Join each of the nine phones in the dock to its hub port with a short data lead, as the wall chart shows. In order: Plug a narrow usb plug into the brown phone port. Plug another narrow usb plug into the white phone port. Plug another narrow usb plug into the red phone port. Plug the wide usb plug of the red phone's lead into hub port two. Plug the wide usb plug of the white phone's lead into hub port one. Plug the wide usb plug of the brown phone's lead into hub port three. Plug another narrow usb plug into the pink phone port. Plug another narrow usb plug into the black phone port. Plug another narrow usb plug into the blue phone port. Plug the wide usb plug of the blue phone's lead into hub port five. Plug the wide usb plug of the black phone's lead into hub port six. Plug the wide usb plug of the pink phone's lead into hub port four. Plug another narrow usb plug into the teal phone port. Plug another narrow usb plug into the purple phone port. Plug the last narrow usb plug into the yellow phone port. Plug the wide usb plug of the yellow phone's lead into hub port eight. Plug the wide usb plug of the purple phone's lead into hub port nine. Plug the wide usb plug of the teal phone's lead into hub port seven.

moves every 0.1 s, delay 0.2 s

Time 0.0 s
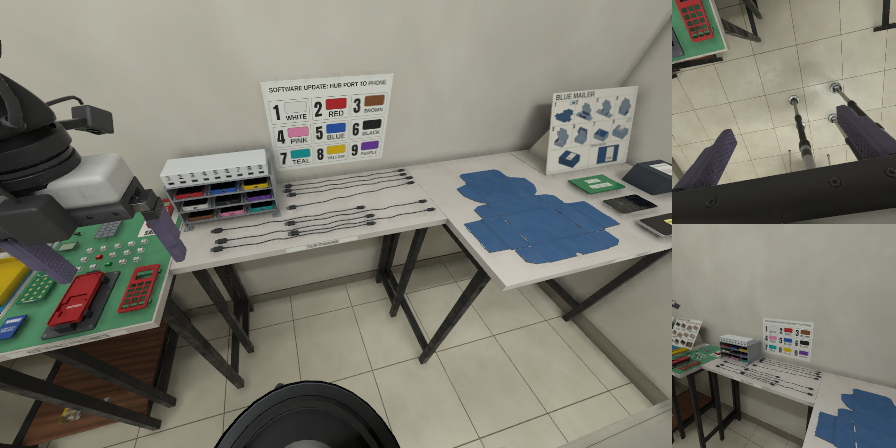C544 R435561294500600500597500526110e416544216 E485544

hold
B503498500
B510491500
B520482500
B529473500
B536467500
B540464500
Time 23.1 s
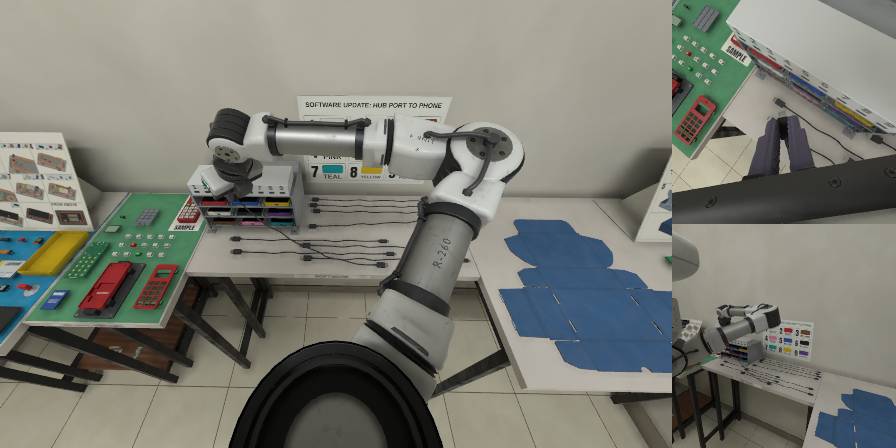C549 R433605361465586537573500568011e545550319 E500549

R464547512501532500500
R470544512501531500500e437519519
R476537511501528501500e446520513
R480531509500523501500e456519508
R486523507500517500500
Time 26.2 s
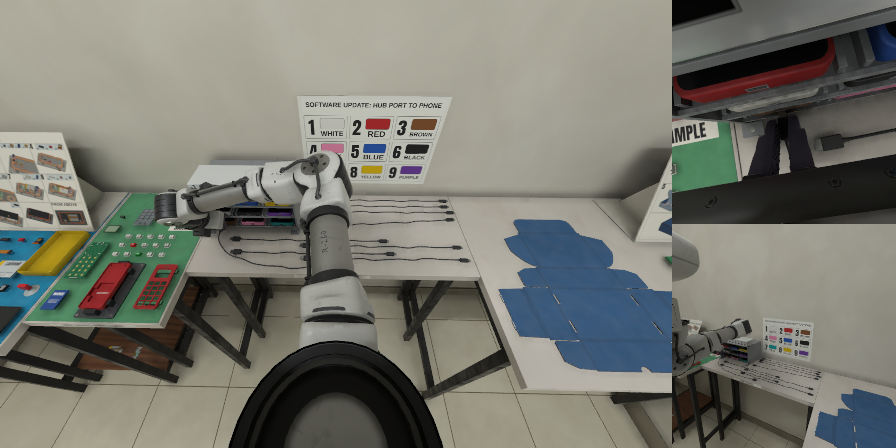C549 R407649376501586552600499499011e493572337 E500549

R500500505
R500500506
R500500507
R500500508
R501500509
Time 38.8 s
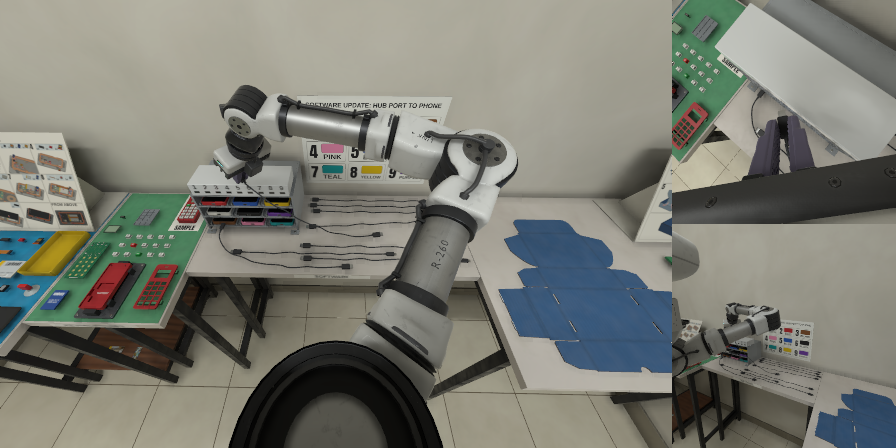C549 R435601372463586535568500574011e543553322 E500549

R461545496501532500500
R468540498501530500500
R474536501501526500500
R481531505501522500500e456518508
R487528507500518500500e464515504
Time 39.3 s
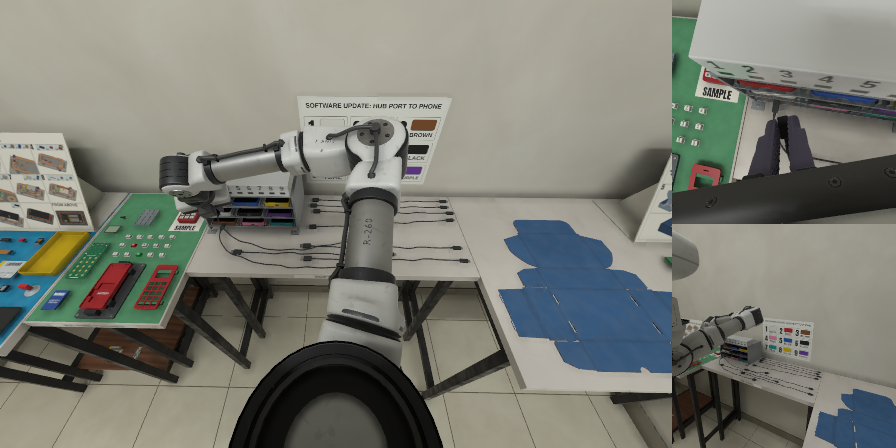C549 R414625369485586549595499531011e512556334 E500549

R492522509500514500500
R495517509500510500500
R498509506500506500500
hold
hold
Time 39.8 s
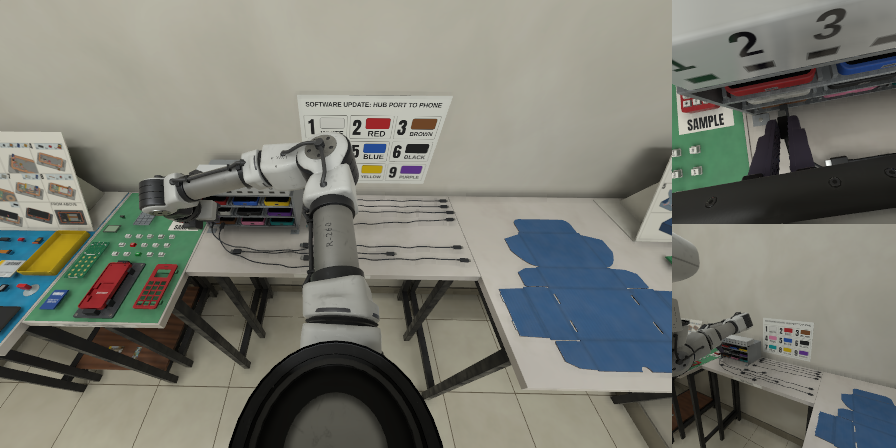C549 R407637373501585552600499501011e495563336 E500549

hold
R500500500
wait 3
R500500501
R500499502
R500499503
R500499504
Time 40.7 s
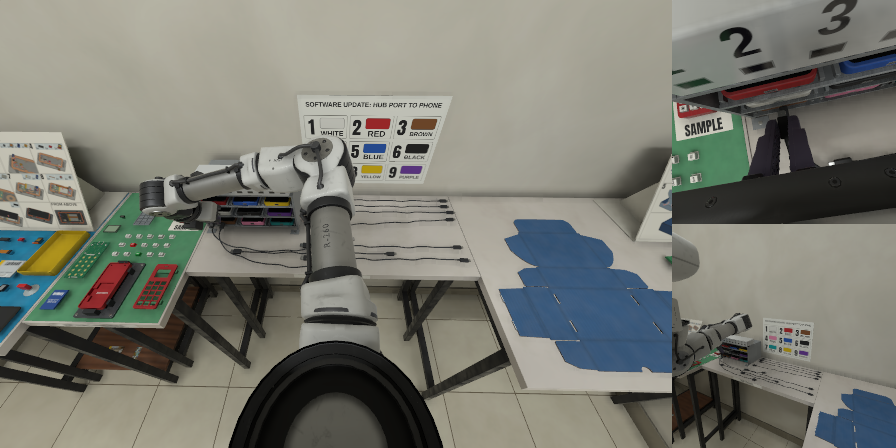C549 R407638373502586552600499499011e494564337 E500549

R500500504
R500500504
R500500504
R500499504
R500500504
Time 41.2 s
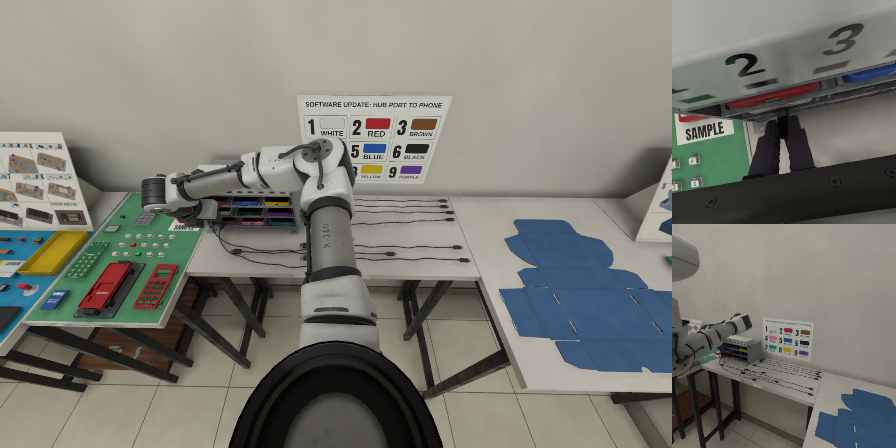C549 R407638375502586552600499499011e494564337 E500549

R500500505
R500500505
R500500506
R500500507
R500500509
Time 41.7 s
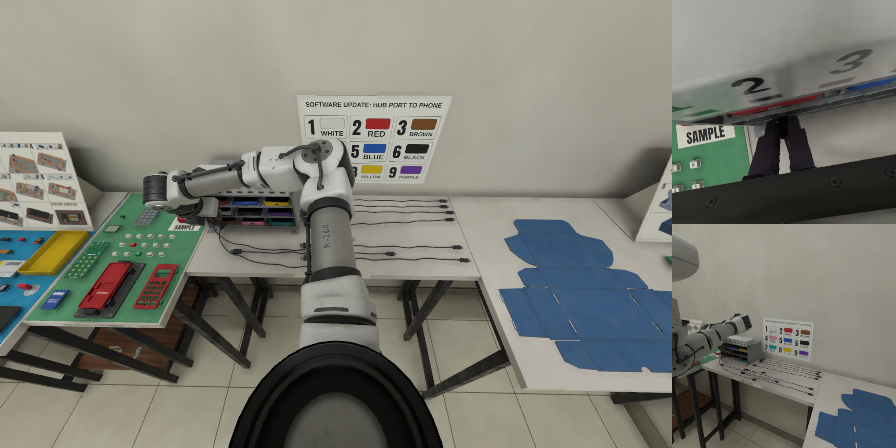C549 R407638377502586551600499499011e494565337 E500549

R500500510
R500500509
R500500509
R500500511
R500500513
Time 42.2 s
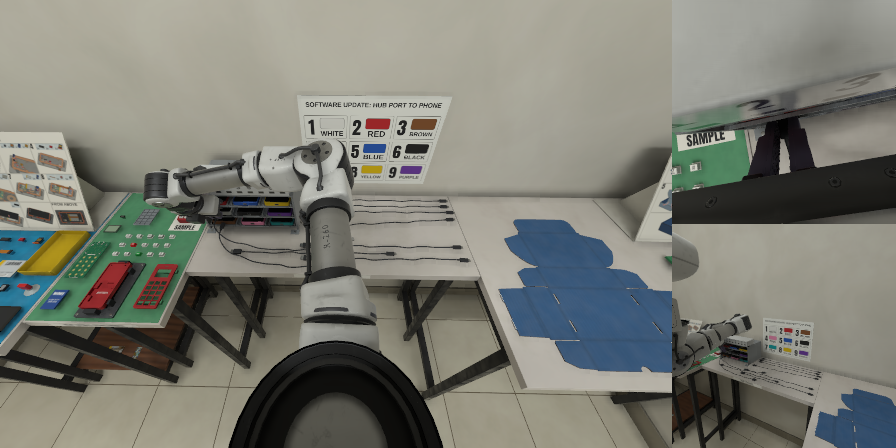C548 R407638378502586550600498499011e493565337 E500549

R500501501501500500500
hold
R500502501502500500500
hold
hold
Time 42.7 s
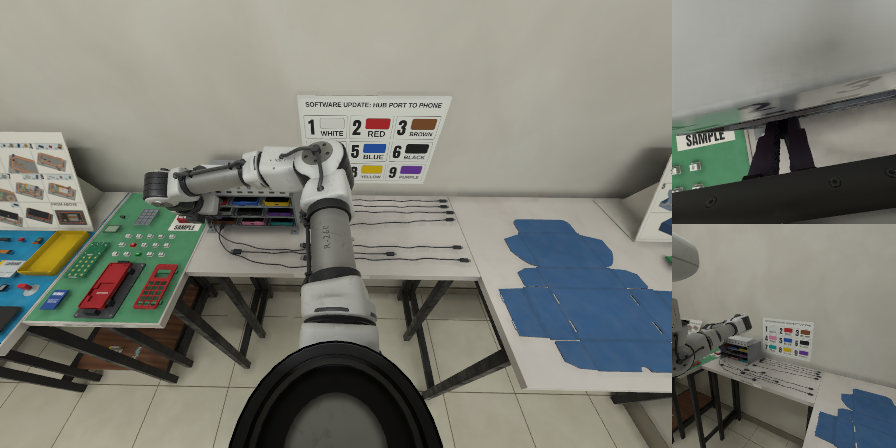C549 R407638378502587550600498499011e494566337 E500549

hold
R500500500
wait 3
R500500500500500500510
R500500501500500500509
R500500501501500501500
hold
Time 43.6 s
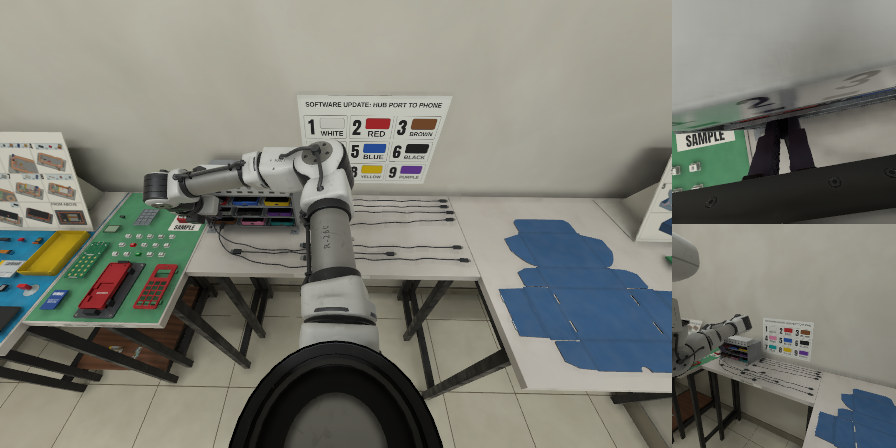C549 R407638378502586551600498499011e494566337 E500549

R500500500501500500500
hold
R500499499
R500491493
R500481485499500500500
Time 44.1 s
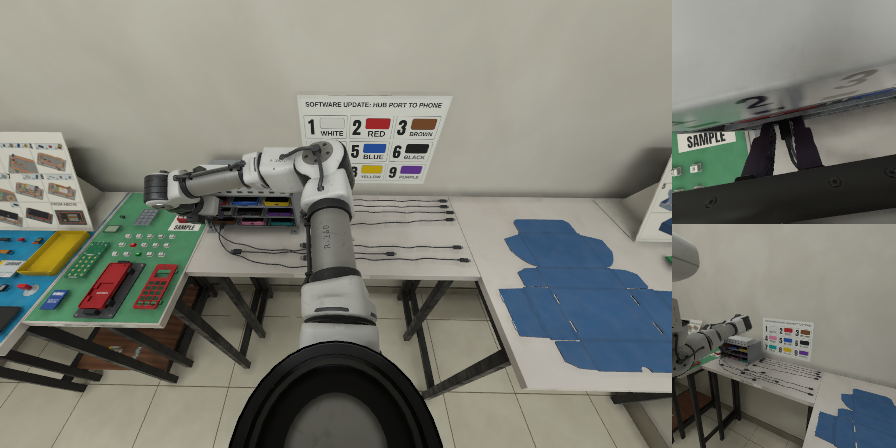C549 R407638378502585552600499499020e494566337 E500549

R501472476496501501500
R506470472493503502510e511482497
R528478476494511502500e522484497
R552489483496521501500e535487496
R567498489498527500500e542491495
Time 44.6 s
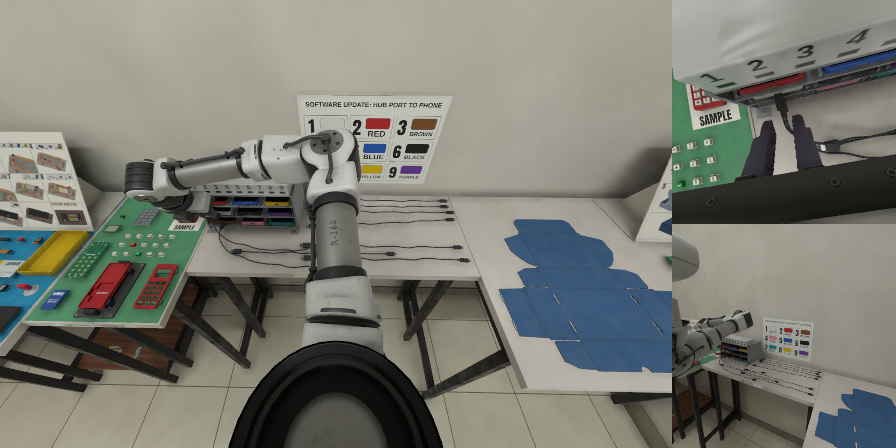C549 R409626368501588547600501496021e497560336 E500549

R571502493500529500500e544493493
R572504494501529499500e544495491
R572505494500529499500e545495488
R572505494500529499500e544496486
R573504494501529499500e544496483
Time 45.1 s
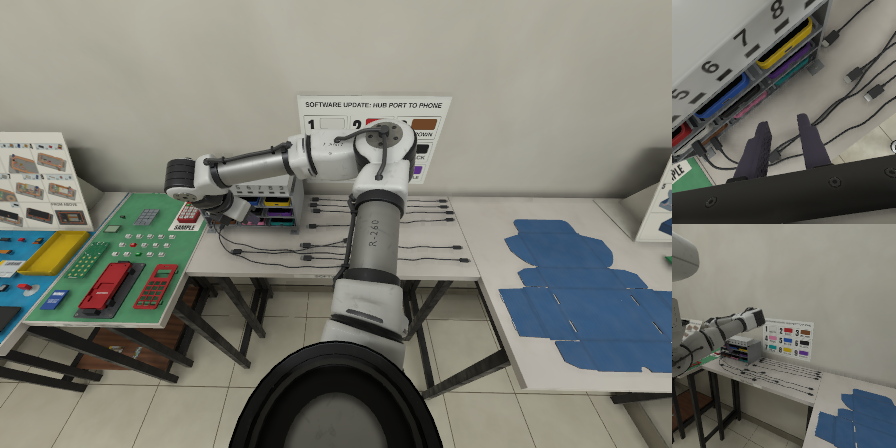C549 R443626363521589541587502450030e518555333 E500549

R572504493500529499500e543498481
R572504493500529499500e543498478
R571504493500529498500e540499477
R570504493500529498500e538499475
R569504492500529499500e538499472
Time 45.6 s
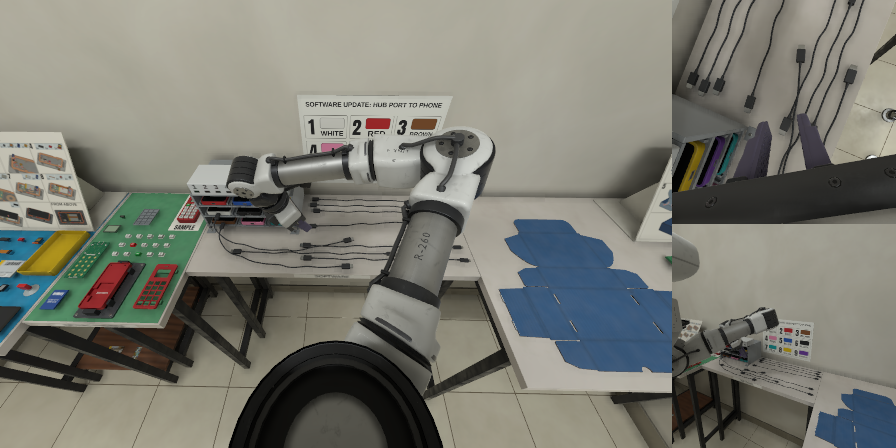C549 R481628360539588525551502414030e541554323 E500549

R569504492500528499500e536500470
R566504492500527499500e531500471
R562506493499525499500e528502472
R554510495499520499500e523505477
R545515496500514499500e517507482
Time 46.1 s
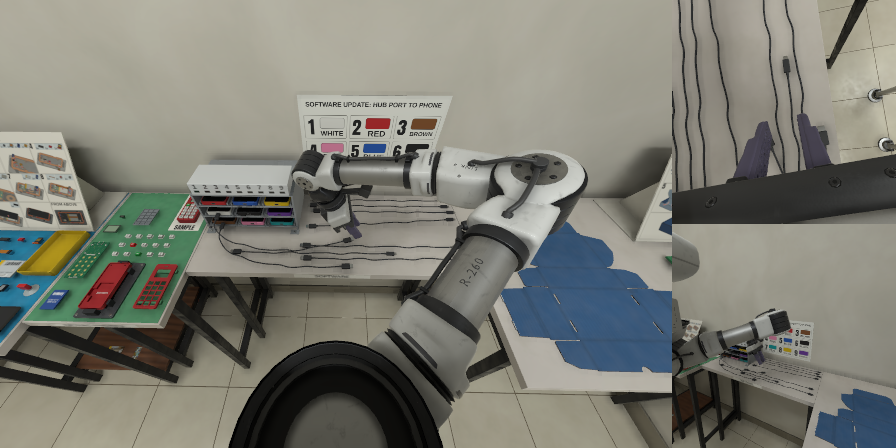C549 R516630356548588503503502400030e560554308 E500549

R536520498500508499500
R530523499500504499500
R522522500
R515517500
R508509500
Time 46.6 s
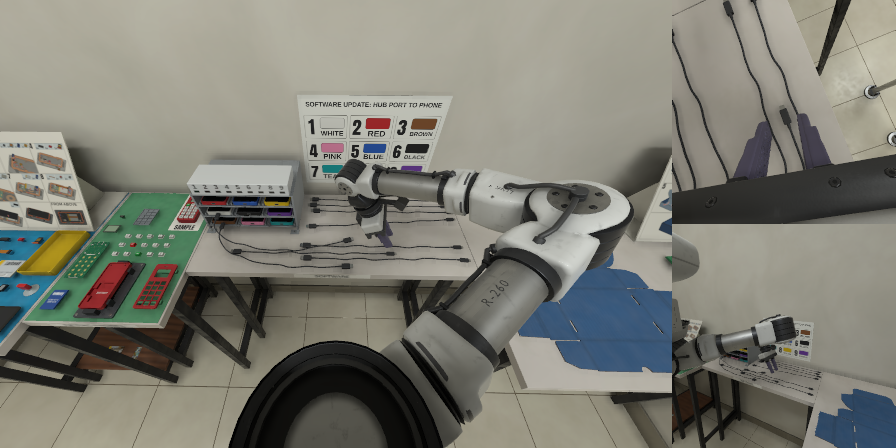C549 R537639354549587493484501401030e570558299 E500549

R503503500
R500501500500501500500
hold
R500500500500500500500
R499500500500499500489
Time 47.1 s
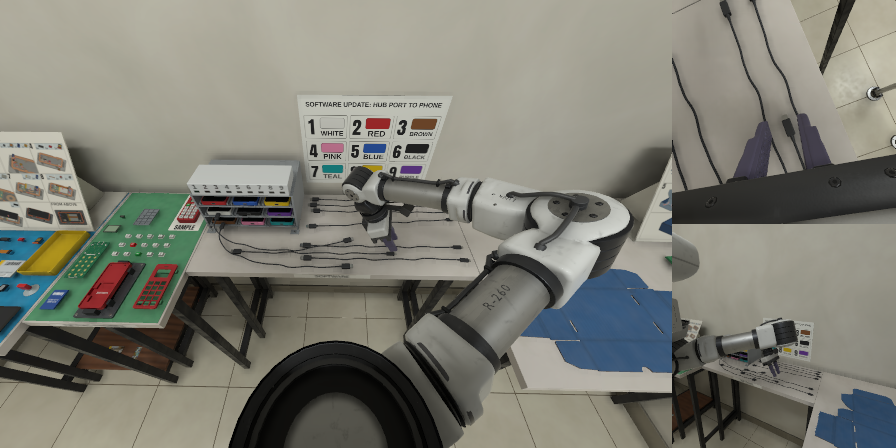C549 R540643354549587493483501401030e571560297 E500549

R499506501500495500500
R498513501499490500500
R498517501499490500500e499505503
R498517501500492500500e499505503
R499516501500495499500e499504503
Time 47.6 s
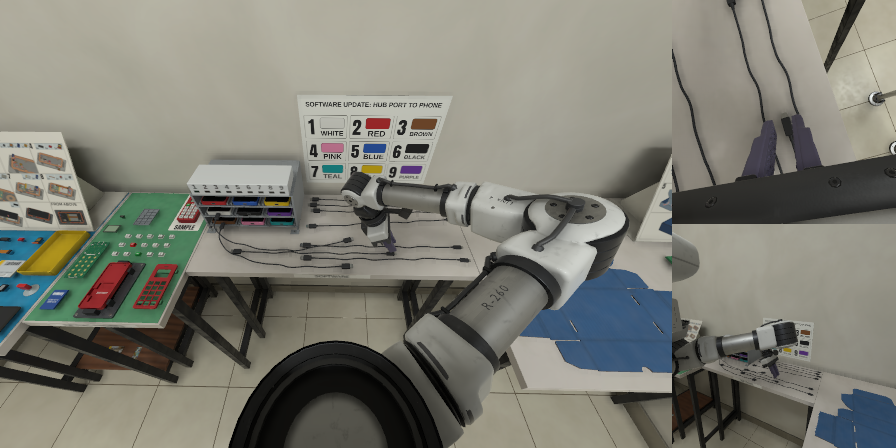C549 R539646354549587496492500400019e571562298 E500549

R500514500500497500500
R500508502
R500503503
R500501503
R500502502
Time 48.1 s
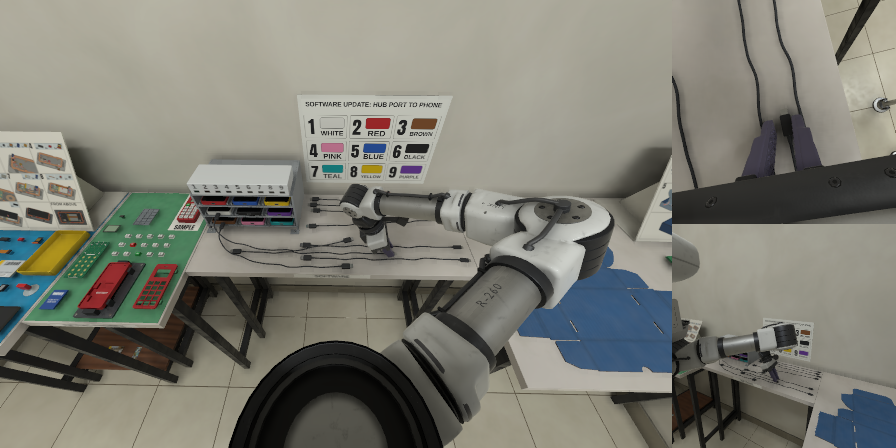C549 R539652355550587500499500400019e571564299 E500549

R500503501
R500505500
hold
R500502500500500500481
R500501500
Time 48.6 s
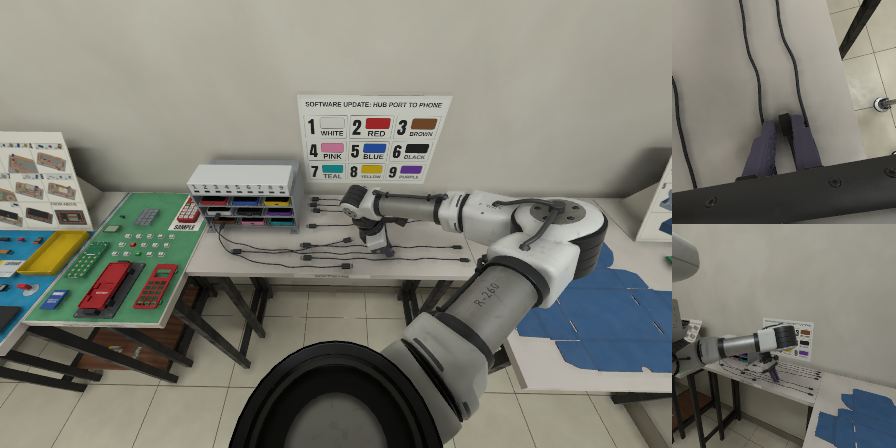C549 R539654356550587500499500400019e571565300 E500549

hold
hold
hold
hold
R500486500500497500500
R500468501500493500500
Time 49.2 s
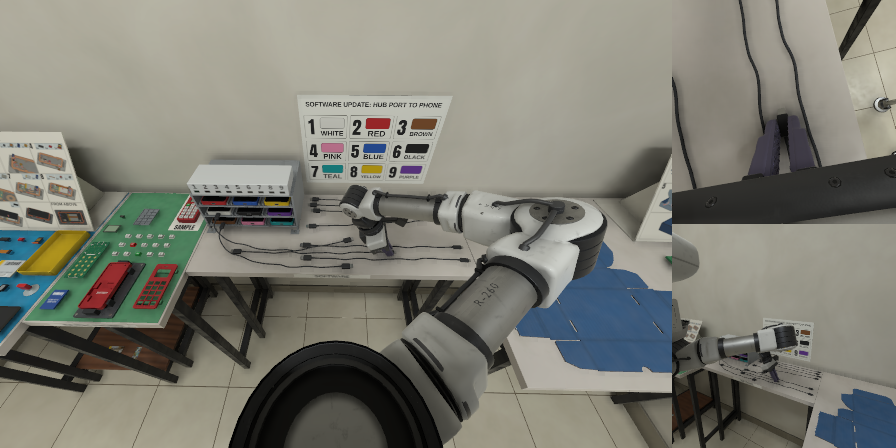C549 R539654356550587499499500400011e571565300 E500549

R501449504500487499500e503465484
R503439506500481498500e502458479
R503436511501475497500e507469473
R505437514501471497500e511482469
R506443517502468496500e514496469
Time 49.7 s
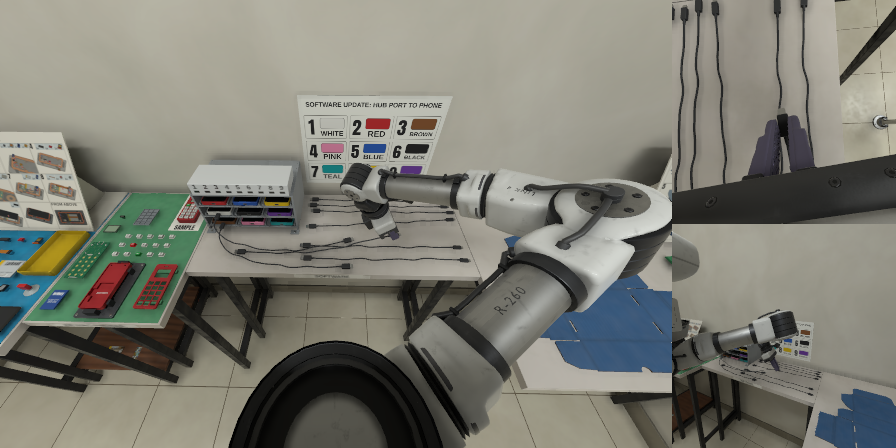C549 R539632358550586511521500402011e572553293 E500549

R506448519503467495500e514499469
R505452520504467495500e515509471
R505452520504467496500e514509470
R505453520505467497500e512506469
R504453520505467497500e510503471
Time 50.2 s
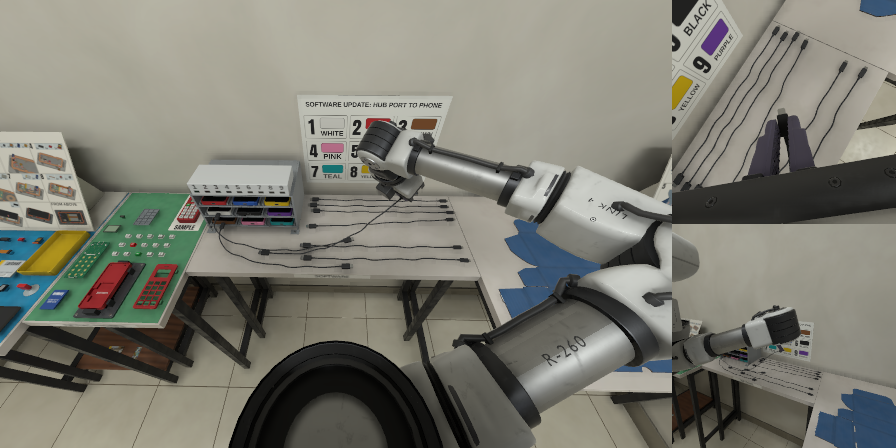C549 R541604367541581541571500430011e579550277 E500549

R503453519506466497500e509507474
R502453517506467498500e507510481
R502454514506469499500e506512486
R502457511505472500500e505513493
R501460508505474500500e503512500
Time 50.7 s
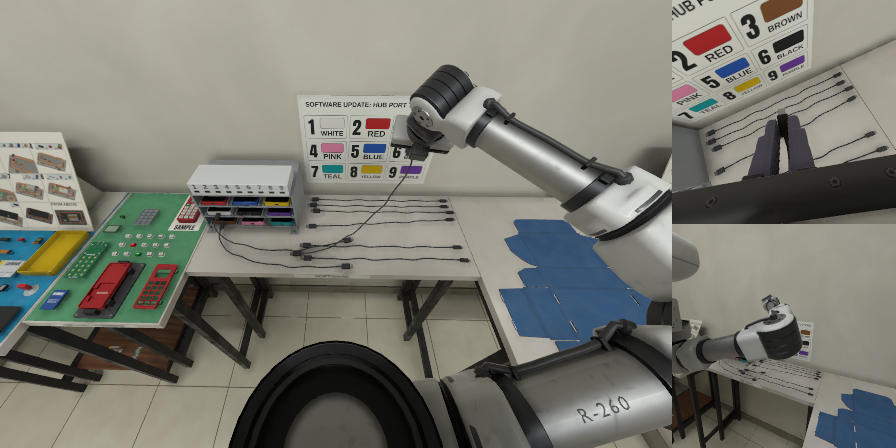C549 R543579377512576564598500482011e583553264 E500549

R501462506504476500500e502512505
R501461504504477500500e500508509
R500461502504477500500e499507512
R498464499503477500500e497504517
R493469498502476501500e496503519
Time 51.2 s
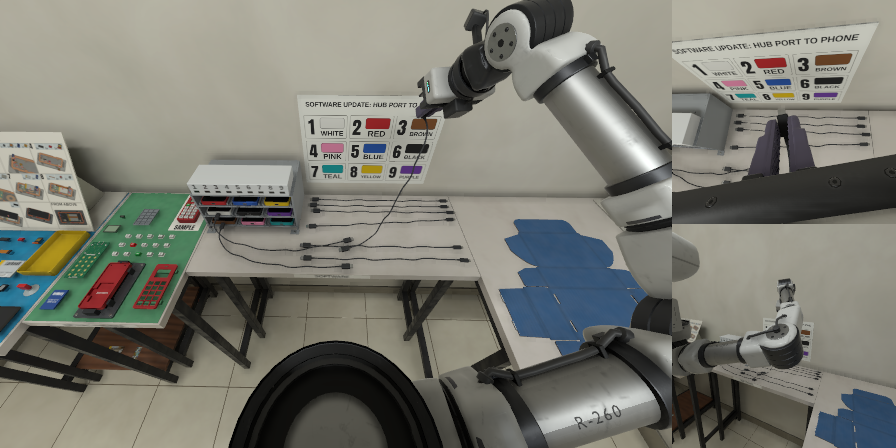C549 R544558380481571568596500527011e585559264 E500549

R487478497501475500500e494502523
R479488495500474499500e493503525
R468503492498471497500e492505527
R458514490496469496500e490507530
R451524489496468494500e488509532
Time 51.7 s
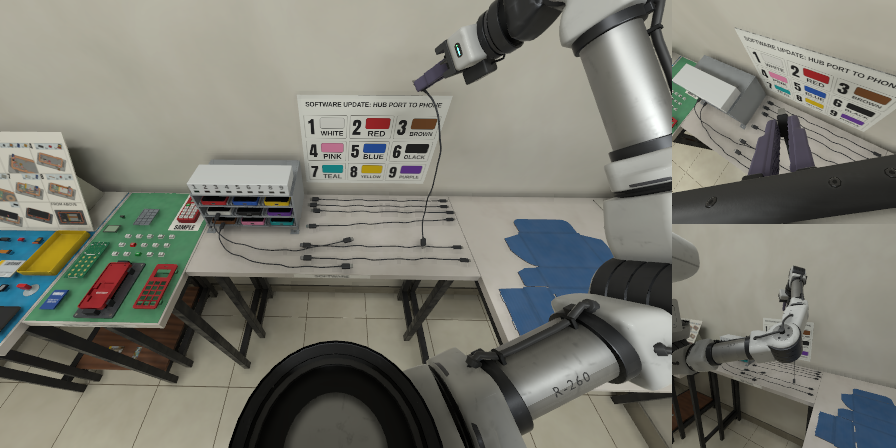C549 R537546378453570554575500566011e582560275 E500549

R446528489496469493500e486508532
R441526491497475494500e485504530
R437520494497482495500e483501530
R435514497498490496500e482496528
R434511499499497497500e481493526
